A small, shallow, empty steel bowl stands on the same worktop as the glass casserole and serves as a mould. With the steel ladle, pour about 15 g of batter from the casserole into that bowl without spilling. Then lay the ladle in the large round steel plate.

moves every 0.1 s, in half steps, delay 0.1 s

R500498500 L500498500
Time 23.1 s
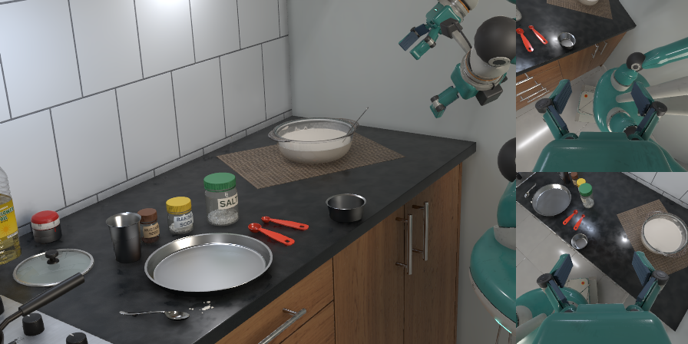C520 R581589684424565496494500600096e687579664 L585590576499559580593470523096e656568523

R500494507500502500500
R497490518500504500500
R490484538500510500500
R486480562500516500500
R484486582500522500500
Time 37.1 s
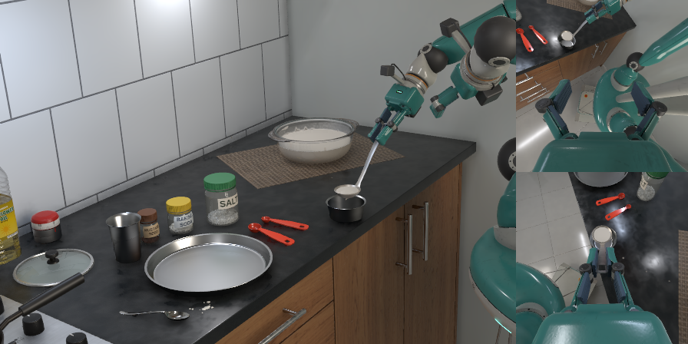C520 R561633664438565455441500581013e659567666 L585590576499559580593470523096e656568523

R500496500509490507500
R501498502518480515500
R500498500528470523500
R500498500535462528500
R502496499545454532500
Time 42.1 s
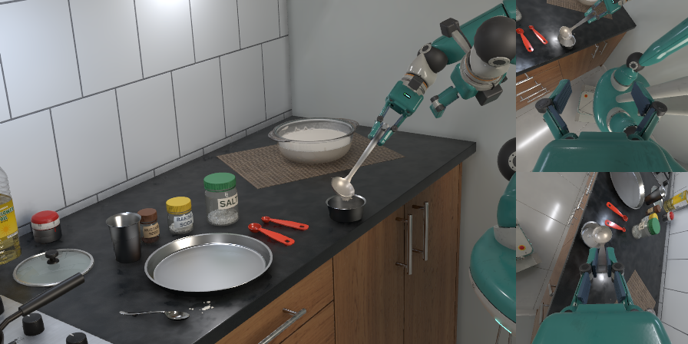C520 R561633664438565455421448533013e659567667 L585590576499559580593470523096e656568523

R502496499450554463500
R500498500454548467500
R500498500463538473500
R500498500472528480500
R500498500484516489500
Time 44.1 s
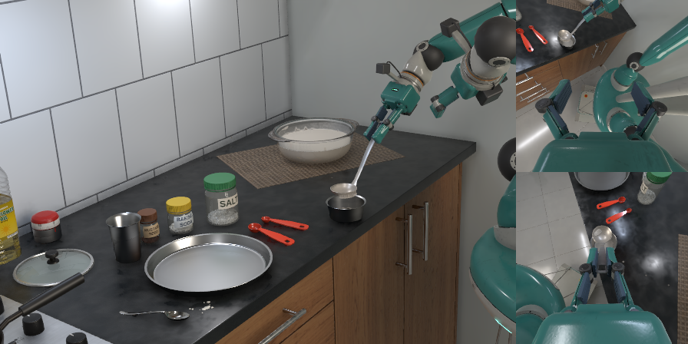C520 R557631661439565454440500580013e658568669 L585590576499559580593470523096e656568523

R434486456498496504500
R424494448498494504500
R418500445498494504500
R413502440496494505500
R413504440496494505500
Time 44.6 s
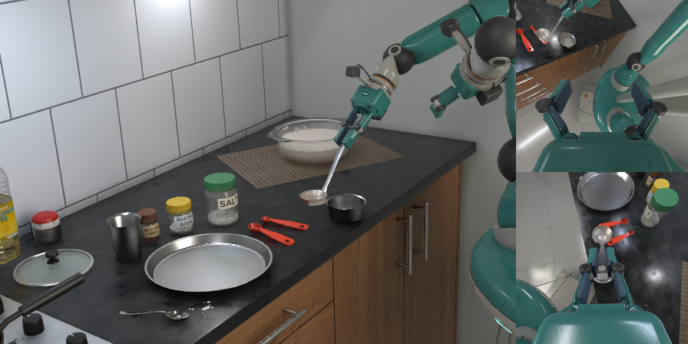C520 R538629648440563450436500577013e642568677 L585590576499559580593470523096e656568523

R413504440496494505500
R411504441496494505500
R410504440498494504500
R412504439498494504500
R413504440496496505500
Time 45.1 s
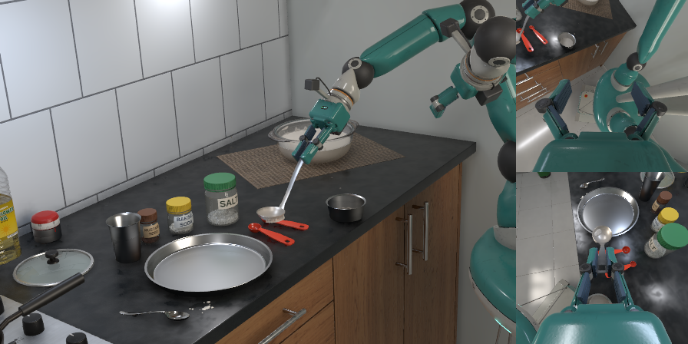C520 R513631632442561445431500573013e616571677 L585590576499559580593470523096e656568523

R415504444494496506500
R416504446494494506500
R416504446494494506500
R423508450494496506500
R434514456494496506500
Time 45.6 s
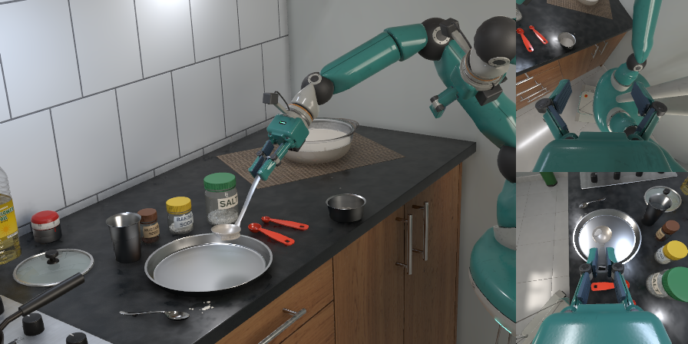C520 R491633617443556440428500569013e593580669 L585590576499559580593470523096e656568523

R445520463494498506500
R455528471494498506500
R465530481
R475530489496500505500
R486520492
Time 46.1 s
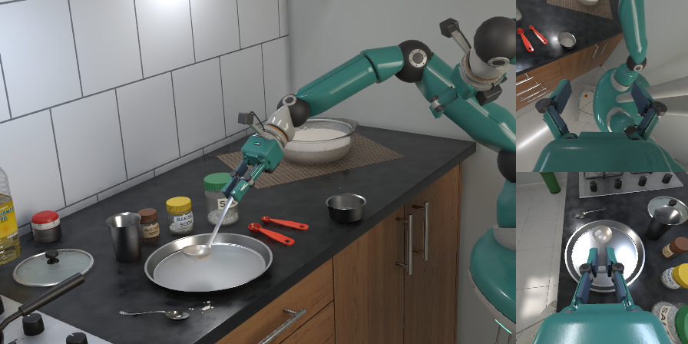C520 R478641608442551436426500567013e579590662 L585590576499559580593470523096e656568523

R492512495
R496502498
hold
hold
hold
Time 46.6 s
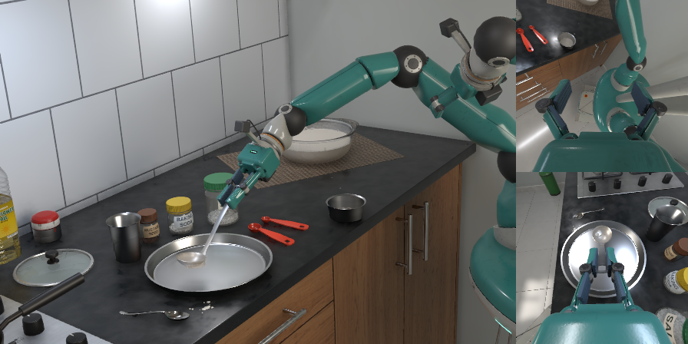C520 R476644607442550436426500568013e577593661 L585590576499559580593470523096e656568523

R502500499500500500509
R502506499
R503512501
R502518503
R505524504
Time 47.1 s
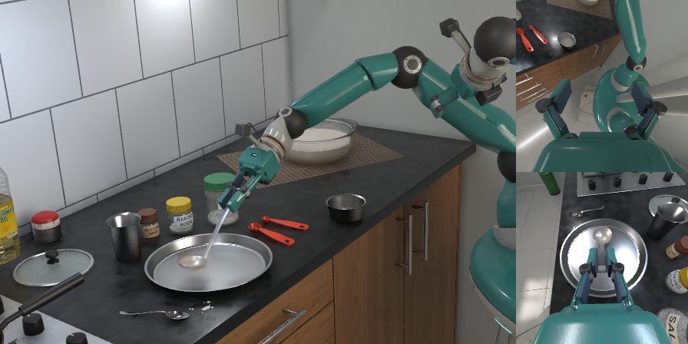C520 R476646607442550436426500568014e576593661 L585590576499559580593470523096e656568523

R506528506
R507530508502500499500
R510534508
R511536510503500498500
R511536510503500498500
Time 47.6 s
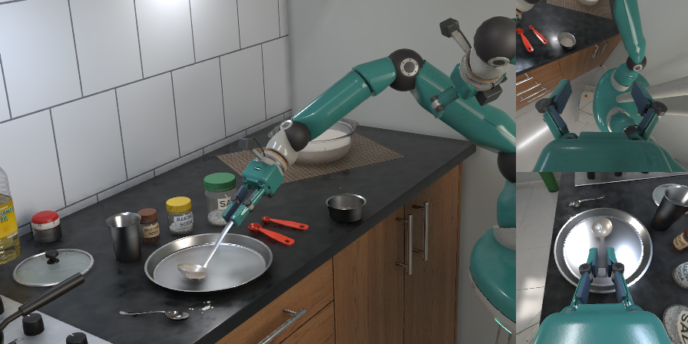C520 R478655609442551437426500568014e575595663 L585590576499559580593470523096e656568523

R510534508502500496500
R508534509502500496500
R506534506503500498500
R505532504503500498500
R504524502503500498500
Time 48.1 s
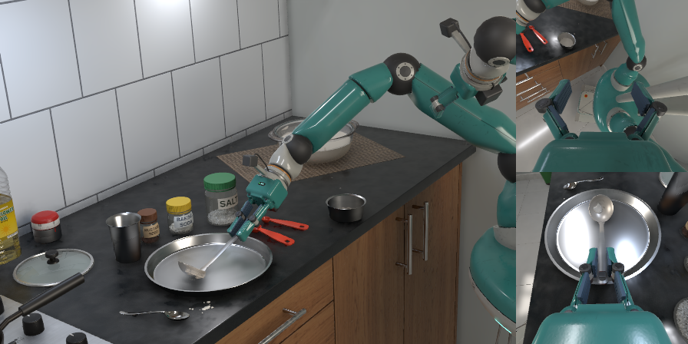C520 R480665611443554438426500568014e573597664 L585590576499559580593470523096e656568523

R501518502
R503512501502500499500
R503506501
hold
R500500500
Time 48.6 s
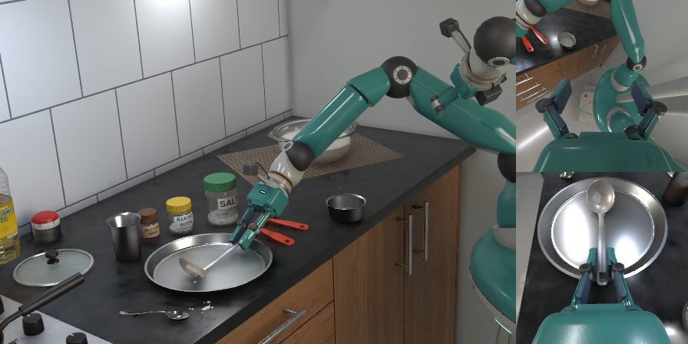C520 R480669612444556439426500568014e572599664 L585590576499559580593470523096e656568523

R500498500
hold
R500498500500500500540
R503496501500500500540
R504496502500500500540
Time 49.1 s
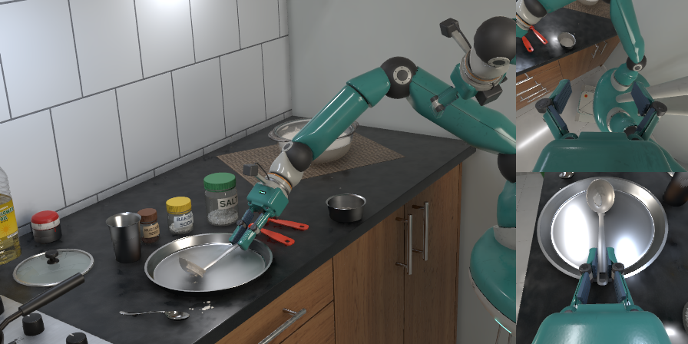C520 R480669612444556439426500567014e572599664 L585590576499559580593470523096e656568523

R505494504500500500540
R506492506500500500540
R505490504500500500540
R504486502500500500540
R506474506500500500540
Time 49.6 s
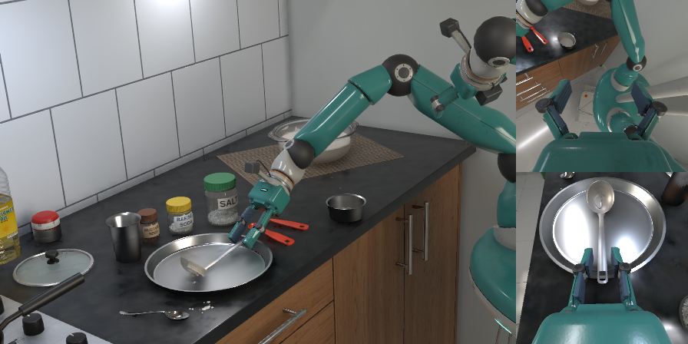C520 R481668613444556439426500568037e573598665 L585590576499559580593470523096e656568523

R508460509502500499540
R514446515502500499539
R519432519502500496500
R523424523
R524420525504498495500
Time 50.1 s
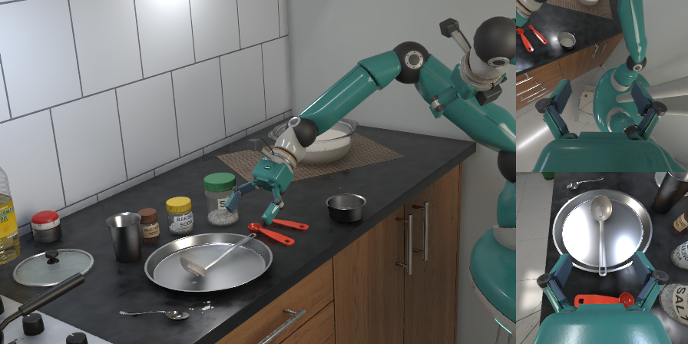C520 R484655616445558440426500568096e579592666 L585590576499559580593470523096e656568523

R524424525505498497500
R521432523505500497500
R515450517
R509466511501500497500
R506482506
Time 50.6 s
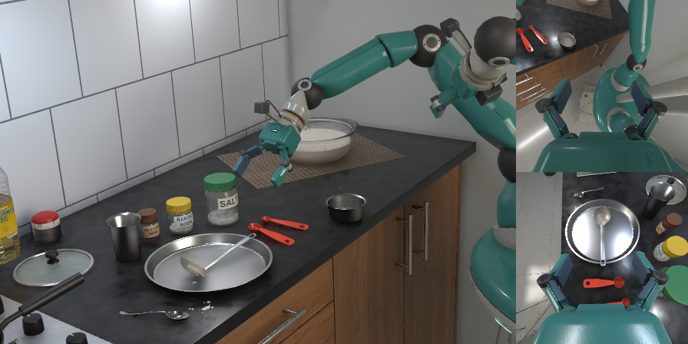C520 R490638622447561441426500567096e588583669 L585590576499559580593470523096e656568523

hold
hold
hold
hold
hold
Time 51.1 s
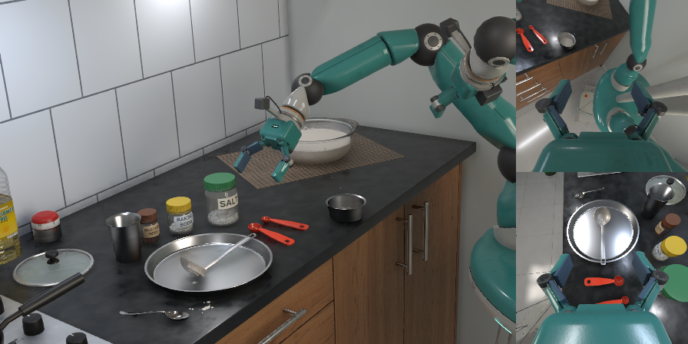C520 R490637622447561441426500567096e589583669 L585590576499559580593470523096e656568523

hold
hold
hold
hold
hold
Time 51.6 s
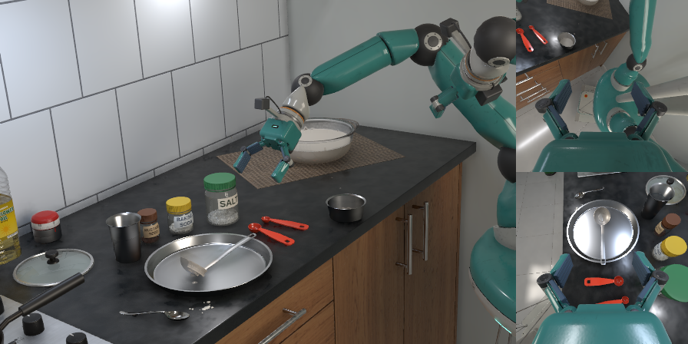C520 R490637622447561441426500567096e589583669 L585590576499559580593470523096e656568523

hold
hold
hold
hold
hold
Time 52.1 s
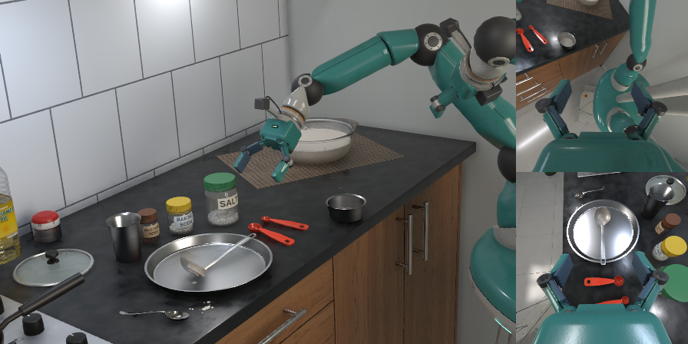C520 R490637622447561441426500567096e589583669 L585590576499559580593470523096e656568523

done
